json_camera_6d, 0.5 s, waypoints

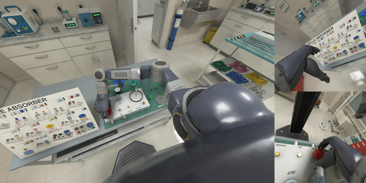R -180 126 576, -1 59 81, -8 80 -59, 43, tips 16 18 124, 23 76 126, 7 76 126, -10 41 65, -22 39 59. L -464 198 252, 0 59 81, 50 70 -51, 96, tips 15 12 123, 21 -106 124, 4 -106 125, -13 -107 122, -28 -104 102. Base. Head -30 54. Camera 630, 0 -59 -81
{"right": {"position": [-0.180, 0.126, 0.576], "rotation": [0.997, 0.067, -0.042, -0.079, 0.804, -0.589], "gripper": 0.043, "thumb": [0.016, 0.018, 0.124], "index": [0.023, 0.076, 0.126], "middle": [0.007, 0.076, 0.126], "ring": [-0.010, 0.041, 0.065], "little": [-0.022, 0.039, 0.059]}, "left": {"position": [-0.464, 0.198, 0.252], "rotation": [0.864, -0.408, 0.296, 0.504, 0.698, -0.509], "gripper": 0.096, "thumb": [0.015, 0.012, 0.123], "index": [0.021, -0.106, 0.124], "middle": [0.004, -0.106, 0.125], "ring": [-0.013, -0.107, 0.122], "little": [-0.028, -0.104, 0.102]}, "base": [0.000, 0.000, 0.000], "head": [-0.528, 0.941]}

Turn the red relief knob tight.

{"right": {"position": [-0.180, 0.127, 0.577], "rotation": [0.979, -0.163, 0.121, 0.203, 0.792, -0.575], "gripper": 0.021, "thumb": [0.016, 0.034, 0.121], "index": [0.023, 0.067, 0.124], "middle": [0.006, 0.068, 0.123], "ring": [-0.010, 0.041, 0.063], "little": [-0.021, 0.039, 0.057]}, "left": {"position": [-0.464, 0.198, 0.251], "rotation": [0.864, -0.408, 0.296, 0.504, 0.698, -0.508], "gripper": 0.096, "thumb": [0.015, 0.012, 0.123], "index": [0.021, -0.106, 0.124], "middle": [0.004, -0.106, 0.125], "ring": [-0.013, -0.107, 0.122], "little": [-0.028, -0.104, 0.102]}, "base": [0.000, 0.000, 0.000], "head": [-0.528, 0.941]}
